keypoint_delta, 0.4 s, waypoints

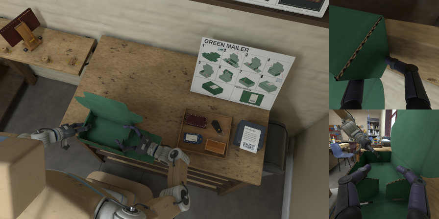R -202 1142 370, -90 1 44, 44 0 90, 61, tips 0 -39 147, 0 38 147. L -382 1183 434, 60 61 52, -80 47 37, 4, tips 0 8 143, 0 -12 145. Base. Camera 2073, 0 92 40, 100 0 0

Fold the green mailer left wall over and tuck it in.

R497479502520506540472502446t500521495i500471492 L499500500507497498499501501t500476486i500539472 B500500500
